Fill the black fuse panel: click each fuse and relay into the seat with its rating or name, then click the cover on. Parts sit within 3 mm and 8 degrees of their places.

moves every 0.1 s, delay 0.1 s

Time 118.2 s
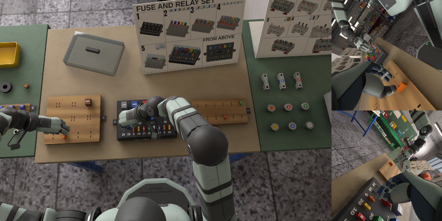C572 R463738312492600498400492496001t513533605i520546605m505547605r491536547e522645276 L398741306505600500400505494017t512476605i520446605m505446605r492466555e364673243

R499508498
hold
hold
L500499499
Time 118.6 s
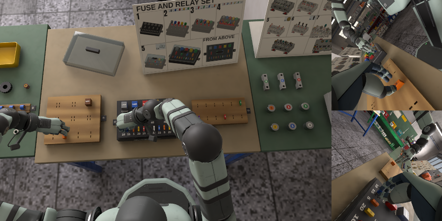C572 R461742311492600498400492496001t513533605i520546605m505547605r491536547e520647278 L397742306504600500400504494017t512476605i520446605m505446605r492466555e364673243

hold
hold
R503499499 L502499499
R504499499 L503499499
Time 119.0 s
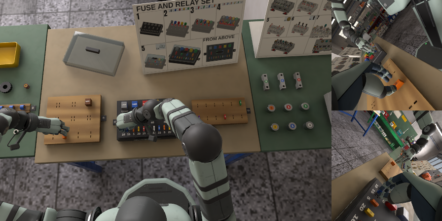C572 R461742311492600499400492496001t513533605i520546605m505547605r491536547e520647278 L397742306504600500400504494017t512476605i520446605m505446605r492466555e364673243

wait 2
L501499499
hold
R501500500500501501500t502514495i498492497m500494497 L501500499
R502502500500504502500t502518492i497490496m500492496 L501502499
